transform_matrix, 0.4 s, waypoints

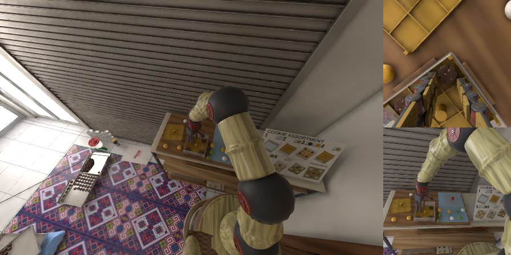R 537 260 53, 4 5 -100, 77 -64 0, 34. Base. Camera 36 184 945, 56 9 -83, 15 -99 -1
matrix: 0.636 0.770 0.044 0.537 0.769 -0.638 0.053 0.260 0.068 0.000 -0.998 0.053; gripper: 0.034
base: 0.000 0.000 0.000

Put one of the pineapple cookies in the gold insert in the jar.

matrix: 0.636 0.770 0.044 0.537 0.768 -0.638 0.052 0.260 0.068 0.000 -0.998 0.070
